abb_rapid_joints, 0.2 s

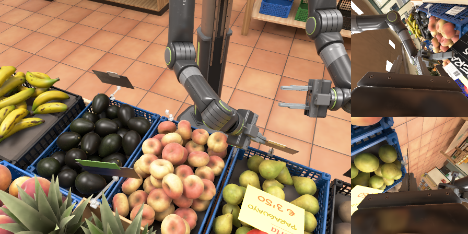R joints 23 14 71 61 -81 -35, 574 -162 215, 18 73 -66, -61 61 50, 1. L joints 44 -5 34 87 -101 -52, 522 -78 328, -42 -91 1, 56 -27 -79, 40. Torso joints 888. Camera 941 -562 880, -63 20 -75, 33 94 -2
T_ROB_R: MoveAbsJ [22.8,14.2,71.3,61.3,-81.3,-35.0], vmax, fine, tool0;
T_ROB_R: g_MoveTo 0.8;
T_ROB_L: MoveAbsJ [43.9,-5.3,34.3,87.5,-101.3,-52.1], vmax, fine, tool0;
T_ROB_L: g_MoveTo 39.8;
Set_torso [888.2];

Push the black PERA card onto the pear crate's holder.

T_ROB_R: MoveAbsJ [22.1,13.7,71.2,60.7,-80.1,-35.6], vmax, fine, tool0;
T_ROB_R: g_MoveTo 0.0;
T_ROB_L: MoveAbsJ [43.8,-5.3,34.4,87.5,-101.3,-52.1], vmax, fine, tool0;
